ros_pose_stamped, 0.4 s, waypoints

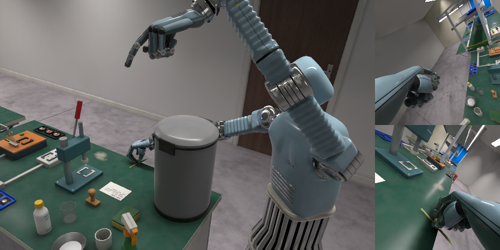R 605 -526 15, -4 10 -99, 75 -65 -9, 2, tips 17 76 126, 25 96 127, 7 92 126, -10 64 60, -22 62 53. L 598 0 661, 0 0 -100, -100 0 0, 0, tips 34 -119 86, 32 -167 127, 6 -63 69, -9 -58 63, -21 -58 57. Camera 732 729 840, -27 -86 -43, -96 27 6
right_pose: {position: {x: 0.6049, y: -0.5261, z: 0.0149}, orientation: {x: -0.909, y: -0.413, z: -0.004, w: 0.052}}
right_gripper: {position: 0.0019}
right_thumb: {thumb_x: 0.0167, thumb_y: 0.0759, thumb_z: 0.1255}
right_index: {index_x: 0.0255, index_y: 0.0962, index_z: 0.1266}
right_middle: {middle_x: 0.0067, middle_y: 0.0924, middle_z: 0.1263}
right_ring: {ring_x: -0.0100, ring_y: 0.0639, ring_z: 0.0602}
right_little: {little_x: -0.0220, little_y: 0.0624, little_z: 0.0535}
left_pose: {position: {x: 0.5982, y: -0.0003, z: 0.6610}, orientation: {x: 0.707, y: -0.707, z: 0.000, w: 0.000}}
left_gripper: {position: 0.0000}
left_thumb: {thumb_x: 0.0340, thumb_y: -0.1190, thumb_z: 0.0858}
left_index: {index_x: 0.0320, index_y: -0.1669, index_z: 0.1271}
left_middle: {middle_x: 0.0056, middle_y: -0.0630, middle_z: 0.0693}
left_ring: {ring_x: -0.0091, ring_y: -0.0578, ring_z: 0.0628}
left_little: {little_x: -0.0212, little_y: -0.0579, little_z: 0.0566}

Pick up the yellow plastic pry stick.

right_pose: {position: {x: 0.6048, y: -0.5267, z: 0.0137}, orientation: {x: -0.909, y: -0.413, z: -0.003, w: 0.052}}
right_gripper: {position: 0.0265}
right_thumb: {thumb_x: 0.0165, thumb_y: 0.0703, thumb_z: 0.1283}
right_index: {index_x: 0.0253, index_y: 0.1130, index_z: 0.1274}
right_middle: {middle_x: 0.0067, middle_y: 0.1145, middle_z: 0.1274}
right_ring: {ring_x: -0.0099, ring_y: 0.0631, ring_z: 0.0702}
right_little: {little_x: -0.0211, little_y: 0.0624, little_z: 0.0573}
left_pose: {position: {x: 0.5985, y: -0.0008, z: 0.6608}, orientation: {x: 0.707, y: -0.707, z: 0.000, w: 0.000}}
left_index: {index_x: 0.0321, index_y: -0.1672, index_z: 0.1266}
left_middle: {middle_x: 0.0056, middle_y: -0.0623, middle_z: 0.0692}
left_ring: {ring_x: -0.0092, ring_y: -0.0581, ring_z: 0.0636}
left_little: {little_x: -0.0212, little_y: -0.0581, little_z: 0.0571}
